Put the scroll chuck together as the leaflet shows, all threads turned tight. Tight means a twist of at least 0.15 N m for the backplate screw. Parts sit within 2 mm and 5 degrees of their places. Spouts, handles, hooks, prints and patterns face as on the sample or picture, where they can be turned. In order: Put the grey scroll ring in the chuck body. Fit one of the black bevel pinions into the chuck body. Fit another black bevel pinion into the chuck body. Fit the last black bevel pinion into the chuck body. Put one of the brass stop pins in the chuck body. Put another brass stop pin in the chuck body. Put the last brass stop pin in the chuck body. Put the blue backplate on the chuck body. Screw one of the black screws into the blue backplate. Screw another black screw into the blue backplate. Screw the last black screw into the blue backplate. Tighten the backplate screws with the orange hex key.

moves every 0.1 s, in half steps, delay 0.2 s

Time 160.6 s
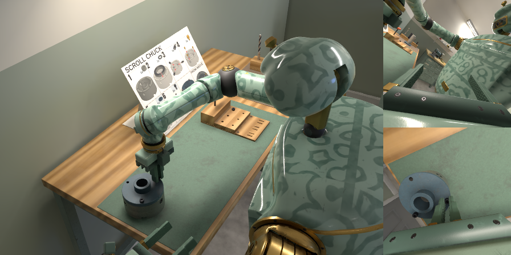C538 R470702448500600500572500569011e527645493 L490677381572478565551452428110e488681284

R502500498500614500500
R500500498500616500500
R500500498500614500500
R500500500500614500500
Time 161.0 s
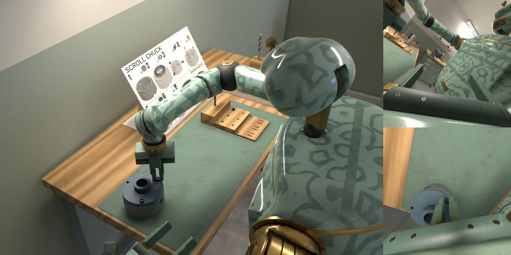C538 R470702448500600500600500493011e526640493 L490677381572478565551452428110e488681284

R500500500500616500500
R500500500500614500500
R498500500500614500500
R498500500500616500500
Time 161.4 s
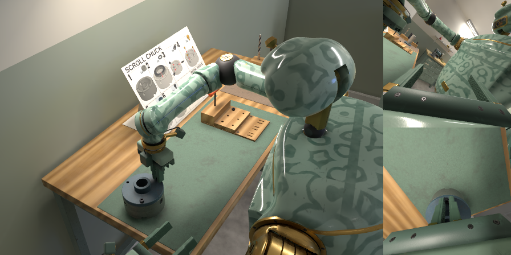C538 R470702448500600500561500421011e525635493 L490677380572478565551452428110e488681284

R498500500500614500500
R498500502500614502500
R498500502502614502500
R498500502502614500500
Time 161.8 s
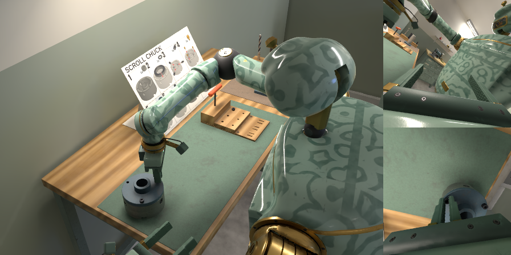C538 R470702447500600499483499401011e524630492 L490677380572478565551452428110e488681284

R498500502502614500500
R498500504502600502500
R498500504500522502500
R498500504500438500510
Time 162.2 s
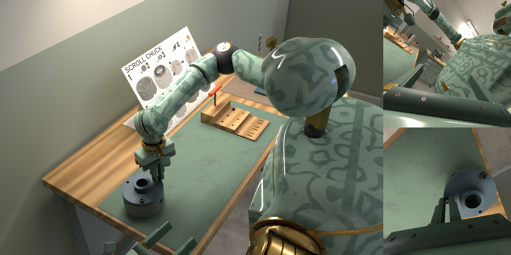C538 R470702447500600499416500446011e523624491 L490677380572478565551452428110e488681284

R498500504500394500509
R498502502500384500500
R502500500500382500500
R502498500500384502500
